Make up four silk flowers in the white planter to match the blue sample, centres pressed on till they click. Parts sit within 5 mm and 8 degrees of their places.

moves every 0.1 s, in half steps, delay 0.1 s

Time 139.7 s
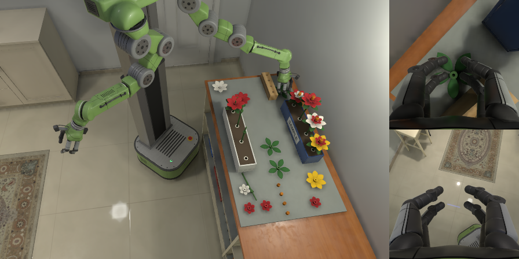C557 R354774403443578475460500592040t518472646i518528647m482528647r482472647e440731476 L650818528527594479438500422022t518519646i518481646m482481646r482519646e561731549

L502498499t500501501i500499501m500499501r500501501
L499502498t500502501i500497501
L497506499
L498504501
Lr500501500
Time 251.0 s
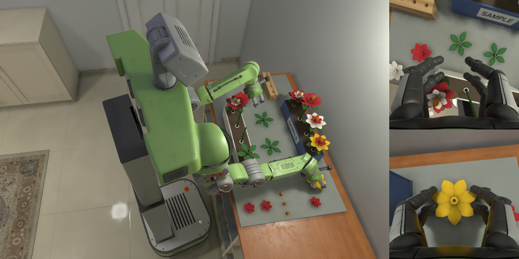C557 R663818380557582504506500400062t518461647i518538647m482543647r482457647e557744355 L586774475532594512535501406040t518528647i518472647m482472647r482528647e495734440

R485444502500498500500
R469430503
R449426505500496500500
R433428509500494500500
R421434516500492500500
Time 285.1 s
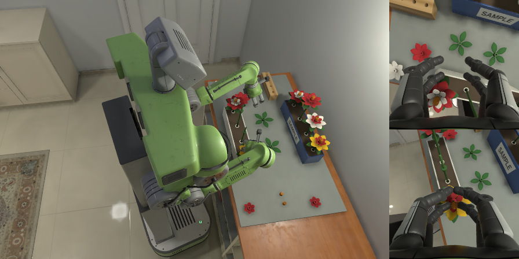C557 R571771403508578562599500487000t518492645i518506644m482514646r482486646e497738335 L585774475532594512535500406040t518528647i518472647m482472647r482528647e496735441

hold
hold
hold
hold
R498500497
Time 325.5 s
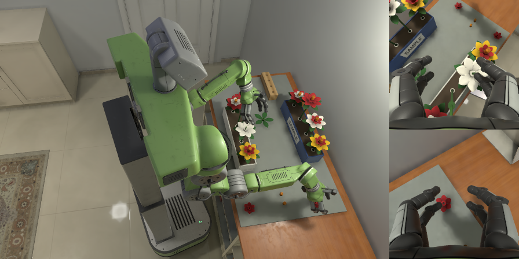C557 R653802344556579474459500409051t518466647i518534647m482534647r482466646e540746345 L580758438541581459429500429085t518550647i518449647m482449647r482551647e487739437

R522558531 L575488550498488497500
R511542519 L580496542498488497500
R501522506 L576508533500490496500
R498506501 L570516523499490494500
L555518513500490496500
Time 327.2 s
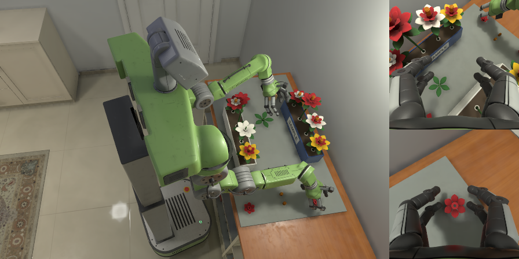C557 R657813350557578474458500409051t518466647i518534647m482534647r482466646e548747349 L609760451549578462439500421085t518551647i518449647m482449647r482551647e510735447

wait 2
R497512499
R497522499
R496522500500502500500
R497514499
R497506499500500500500
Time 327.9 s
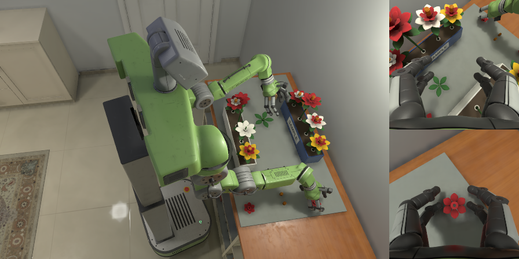C557 R657817350556578474458500409051t518466647i518534647m482534647r482466646e549748349 L609760451549578462439500421085t518551647i518449647m482449647r482551647e510735447

hold
hold
hold
Rt500506500i500494500m500495500r500505500
R498500501t500511500i500489500m500489500r500511500
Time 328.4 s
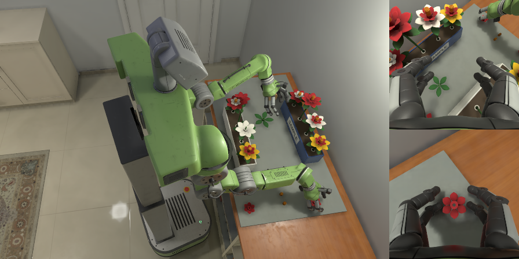C557 R657818350556578474458500409051t518466647i518534647m482534647r482466646e549748349 L609760451549578462439500421085t518551647i518449647m482449647r482551647e510735447

R498502501t500511500i500488500m500488500r500512500
Rt500502499i500496499m500496499r500503499
Rt500499499i500499499m500497499r500503499
Ri500501499
hold
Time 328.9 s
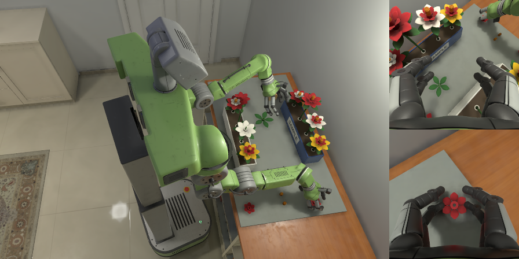C557 R657819350556578474458500409033t518475646i518524646m482529647r482471646e549748349 L609760451549578462439500421085t518551647i518449647m482449647r482551647e510735447

R497496499
R497482499
R498466501
R491444508500494500500
R480430517500486500500
R468424529500476500500
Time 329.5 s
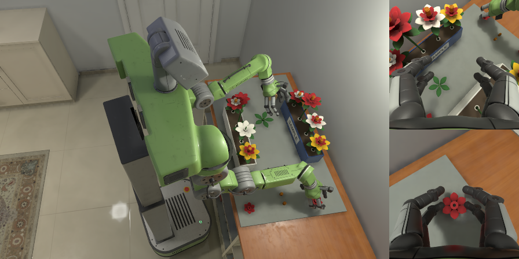C557 R656812350557578475459500409033t518475646i518524646m482529647r482471646e547747349 L609760451549578462439500421085t518551647i518449647m482449647r482551647e510735447

R460422538500468500500
R455426546500462500500
R456430550500462500500
R455438556500466500500
R453444561500468500500
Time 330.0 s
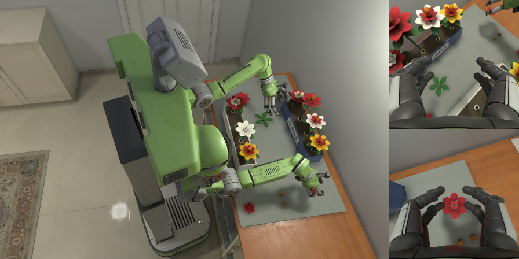C557 R646793361562578492487500401033t518475646i518524646m482529647r482471646e533745346 L609760451549578462439500421085t518551647i518449647m482449647r482551647e510735447

R450452571501470502500
R448456579501470502500
R444460577500468500500
R439460573500468500500
R434460569501466502500
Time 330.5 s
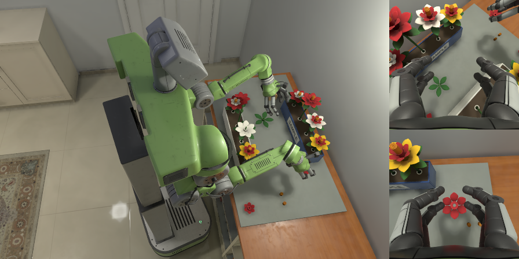C557 R633780381562578509515500401033t518475646i518524646m482529647r482471646e524743346 L609760452549578462439500421085t518551647i518449647m482449647r482551647e510735447

R429458564501464502500
R424460560501464502500
R423464559500466500500
R423466559500468500500
R422468560501470502500
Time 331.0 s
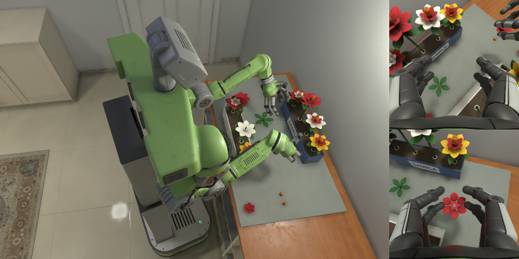C557 R615770398556578528544500410033t518475646i518524646m482529647r482471646e515741343 L609760452549578462439500421085t518551647i518449647m482449647r482551647e510735447

R423470561501468502500
R424472563501464502500
R424474560501462502500
R423476559501462502500
R418480557501464502500
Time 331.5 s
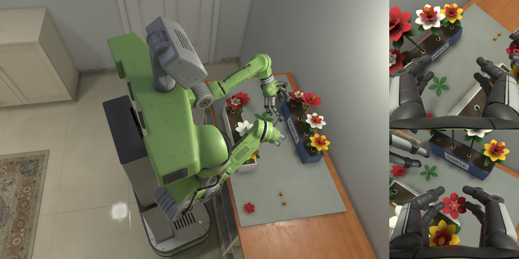C557 R594762415545578543569500428033t518475646i518524646m482529647r482471646e510738340 L609760452549578462439500421085t518551647i518449647m482449647r482551647e510735447

R413486553501466502500
R417490544501468502500
R423496535500470500500
R442506524500480500500
R463512516499490503500
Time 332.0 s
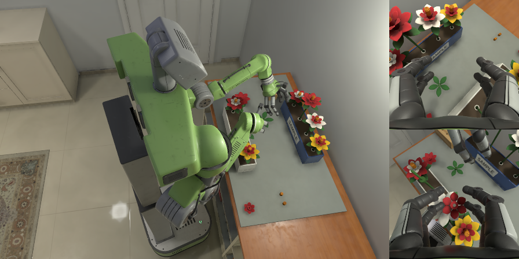C557 R573759428531578554587500451033t518475646i518524646m482529647r482471646e508737338 L609760452549578462439500421085t518551647i518449647m482449647r482551647e510735447

R484508508501496502500
R494502501
Re513552520
Re515552521
hold
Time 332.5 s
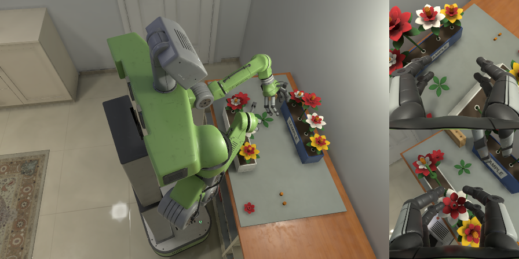C557 R569760430528578556589500455033t518475646i518524646m482529647r482471646e507737337 L609760452549578462439500421085t518551647i518449647m482449647r482551647e510735447

hold
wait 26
R497502499
R497506499
R499512498
R499514498
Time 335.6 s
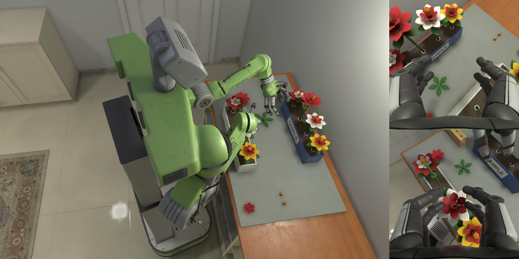C557 R568761430528578556589500455033t518475646i518524646m482529647r482471646e507738337 L609760452549578462439500421085t518551647i518449647m482449647r482551647e510735447

R499518498
R497518499
R497516499
R497514499
hold
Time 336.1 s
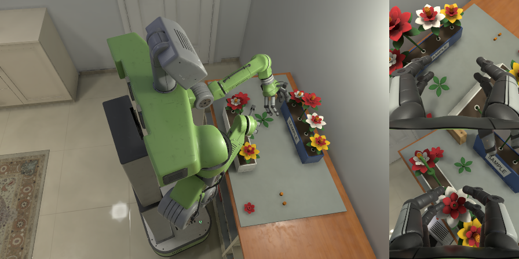C557 R568766430528578556589500455033t518475646i518524646m482529647r482471646e507739336 L609760452549578462439500421085t518551647i518449647m482449647r482551647e510735447

hold
R499498498
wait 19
R497500499
R497502499t500498500i500502500m500498499r500502499
Rt500494501i500507501m500502500r500497500
R499494498t500491501i500511501m500506500r500494500
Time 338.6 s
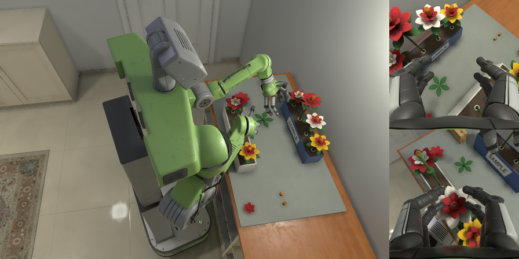C557 R568767430528578556589500455034t518474646i518524646m482529647r482471646e507739336 L609760452549578462439500421085t518551647i518449647m482449647r482551647e510735447

R499478498t500491500m500507500r500493500
R501460497500498500500t500495500i500506500
R513440490498494501500
R530434484498490501500
R560466482500484500500
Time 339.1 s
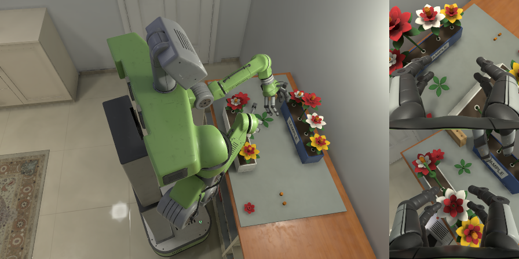C557 R569761430527578556590500456054t518464646i518535647m482535647r482465646e508737337 L609760452549578462439500421085t518551647i518449647m482449647r482551647e510735447

R584506479500480500500
R588534472500480500500
R583548463500482500500
R569554448500482500500
R557554437501482497500
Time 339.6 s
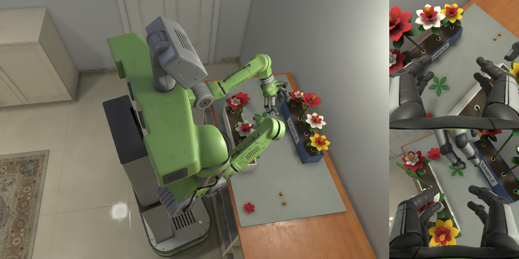C557 R589761423516579560596501473055t518464647i518536646m482536646r482464646e518736345 L609760452549578462439500421085t518551647i518449647m482449647r482551647e510735447

R545556428501482497500
R537558423500482500500
R534560421500482500500
R531560420499480498500
R528558419499482498500
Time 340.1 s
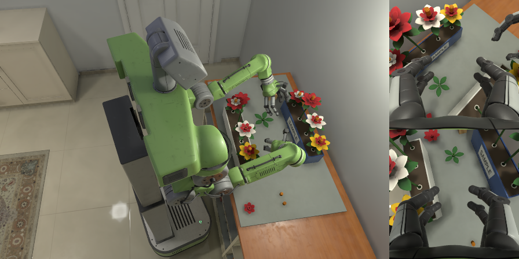C557 R602777404506578563599501490055t518464647i518536646m482536646r482464646e525739344 L609760451549578462439500421085t518551647i518449647m482449647r482551647e510735447

R526556416497482499500
R525554414498482501500
R522550414500482500500
R522550414499482498500
R520552415497482499500
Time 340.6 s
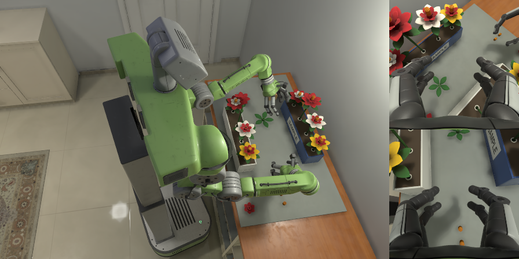C557 R609792382494577563600501508055t518464647i518536646m482536646r482464646e535741341 L609760452549578462439500421085t518551647i518449647m482449647r482551647e510735447

R518552414497484499500
R516552415497486499500
R512550420497486499500
R508546429497488499500
R503540451
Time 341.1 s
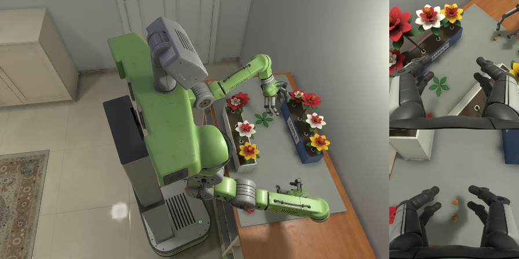C557 R614806359485578561597501523055t518464647i518536646m482536646r482464646e549742333 L609760451549578462439500421085t518551647i518449647m482449647r482551647e510735447

R499532472
R498518489499500498500
hold
hold
hold
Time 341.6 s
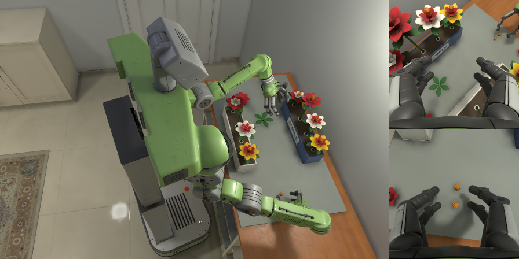C557 R615813352483578561597501526055t518464647i518536646m482536646r482464646e553743330 L609760451549578462439500421085t518551647i518449647m482449647r482551647e510735447

hold
R501512502t500503500i500497500m500497500r500503500
R502524503t500508500i500492500m500492500r500508500
R499522503t500512500i500488500m500488500r500512500
R498512501t500512500i500488500m500488500r500512500
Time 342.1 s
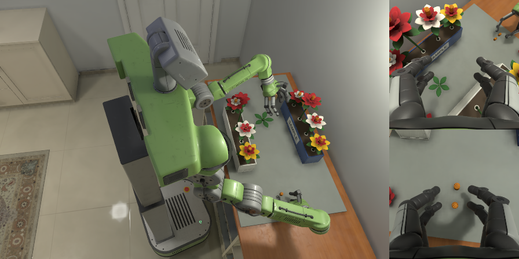C557 R615816352483578561597501526049t518468647i518533647m482533647r482467646e554744330 L609760451549578462439500421085t518551647i518449647m482449647r482551647e510735447

R497506499t500502500i500497500m500497500r500503500
Rt500503499i500495499m500495499r500504499
Rt500502500i500497500m500497500r500503500
Rt500504499i500496499m500495499r500504499
Ri500497499
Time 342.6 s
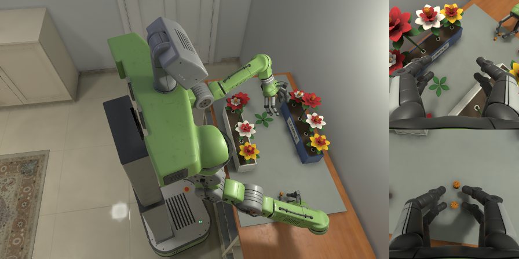C557 R615818352483578560597501526028t518478646i518522646m482522646r482477646e554745330 L609760451549578462439500421085t518551647i518449647m482449647r482551647e510735447

Rt500503500i500497500m500497500r500503500
Rt500503501i500497501m500497501r500502501
R498500501t500503501m500497501r500502501
Rt500504501i500496501m500496501r500503501
Rt500505500i500495500m500495500r500504500
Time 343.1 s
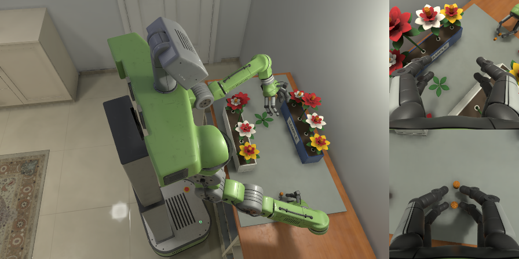C557 R615818352483578560597500526019t518483647i518518647m482518647r482481646e554745330 L609760451549578462439500421085t518551647i518449647m482449647r482551647e510735447

Rt500506500i500495500m500494500r500505500
Ri500494500m500495500r500505500
Rt500501499i500498499m500498499r500502499
Rt500503498i500495497m500493497r500506497
Rt500504498i500494497m500491496r500508497
